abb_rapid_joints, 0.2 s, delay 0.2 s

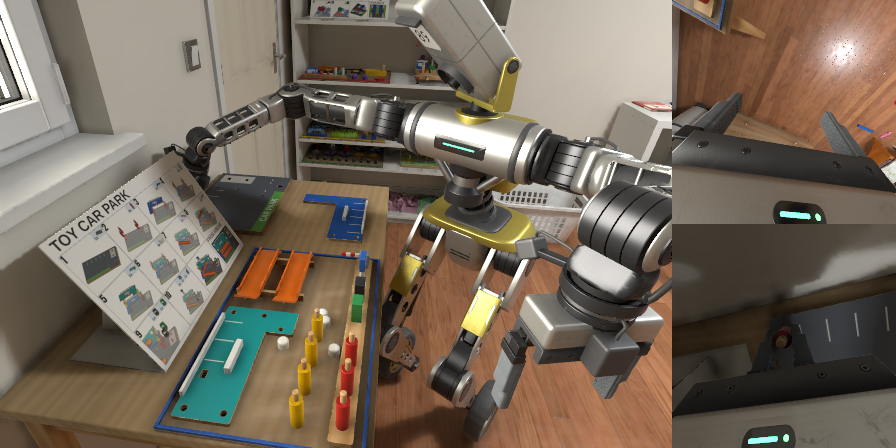R joints 106 79 -122 72 -101 60 54, 445 -639 68, 23 -32 -92, -83 -56 -1, 21. L joints 108 46 -96 66 99 -102 69, 531 347 240, 0 0 -100, -75 66 0, 110. Torso joints 286. Base. Camera 901 354 613, -64 -57 -51, -67 74 2
T_ROB_R: MoveAbsJ [106.0,78.8,-121.9,72.1,-100.7,60.5,54.4], vmax, fine, tool0;
T_ROB_R: g_MoveTo 20.7;
T_ROB_L: MoveAbsJ [108.2,46.3,-95.7,65.6,98.6,-101.9,68.5], vmax, fine, tool0;
T_ROB_L: g_MoveTo 110.0;
Set_torso [285.6];
Set_base [0.0,0.0,0.0];

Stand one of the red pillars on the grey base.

T_ROB_R: MoveAbsJ [105.1,78.6,-122.0,71.8,-100.4,59.5,54.5], vmax, fine, tool0;
T_ROB_R: g_MoveTo 0.0;
T_ROB_L: MoveAbsJ [108.2,46.4,-95.7,65.7,98.6,-101.8,68.6], vmax, fine, tool0;
Set_base [-0.1,0.0,0.0];
